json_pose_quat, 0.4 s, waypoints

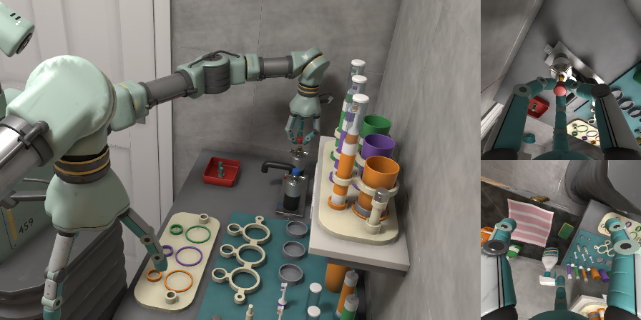R 362 -163 395, 0 0 -100, 0 100 0, 142, tips 0 -82 147, 71 41 147, -71 41 147. L 427 709 164, 0 -1 -100, 98 -18 0, 16, tips 0 15 146, 15 -8 146, -14 -8 146. Base. Camera 668 -507 841, -28 80 -53, 93 37 7
{"right": {"position": [0.362, -0.163, 0.395], "rotation": [0.002, -0.001, -1.000, 0.000], "gripper": 0.142, "thumb": [0.000, -0.082, 0.147], "index": [0.071, 0.041, 0.147], "middle": [-0.071, 0.041, 0.147]}, "left": {"position": [0.427, 0.709, 0.164], "rotation": [0.001, 0.769, 0.640, -0.004], "gripper": 0.016, "thumb": [0.000, 0.015, 0.146], "index": [0.015, -0.008, 0.146], "middle": [-0.014, -0.008, 0.146]}, "base": [0.000, 0.000, 0.000]}

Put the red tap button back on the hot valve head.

{"right": {"position": [0.360, -0.162, 0.396], "rotation": [0.001, -0.001, -1.000, 0.000]}, "left": {"position": [0.430, 0.712, 0.157], "rotation": [0.000, 0.768, 0.640, -0.001], "gripper": 0.001, "thumb": [0.000, 0.006, 0.141], "index": [0.002, -0.001, 0.140], "middle": [-0.002, -0.002, 0.139]}}
